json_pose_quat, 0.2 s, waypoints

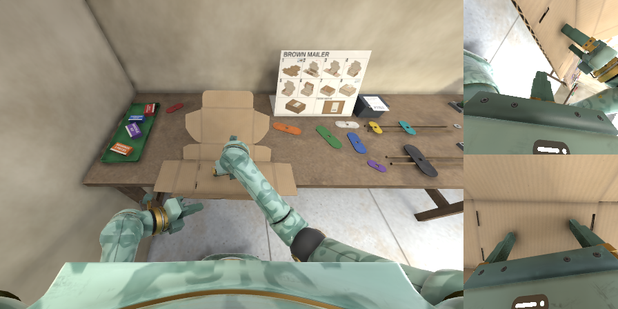R 454 6 17, 32 7 -94, 21 -98 0, 110. L 300 110 47, 44 -66 -61, 34 -51 79, 0. Base. Head 0 54. Camera 143 0 568, 58 0 -81, 0 -100 0
{"right": {"position": [0.454, 0.006, 0.017], "rotation": [0.018, -0.980, -0.106, -0.165], "gripper": 0.110}, "left": {"position": [0.300, 0.110, 0.047], "rotation": [0.420, 0.861, 0.257, 0.127], "gripper": 0.000}, "base": [0.000, 0.000, 0.000], "head": [0.000, 0.951]}

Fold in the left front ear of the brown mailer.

{"right": {"position": [0.453, 0.005, 0.007], "rotation": [0.023, -0.981, -0.110, -0.160]}, "left": {"position": [0.303, 0.133, 0.042], "rotation": [0.417, 0.866, 0.249, 0.120]}, "head": [0.002, 0.951]}
